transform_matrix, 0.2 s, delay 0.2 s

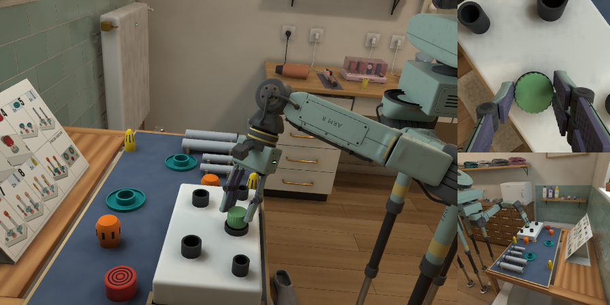R 640 265 131, 22 31 -93, 82 -58 0, 43. Base. Camera 671 929 603, 0 -89 -46, -100 -4 8
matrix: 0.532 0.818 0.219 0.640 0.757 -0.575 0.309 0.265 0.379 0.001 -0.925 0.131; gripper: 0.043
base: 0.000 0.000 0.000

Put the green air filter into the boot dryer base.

matrix: 0.532 0.818 0.220 0.640 0.761 -0.575 0.301 0.265 0.373 0.007 -0.928 0.120; gripper: 0.037
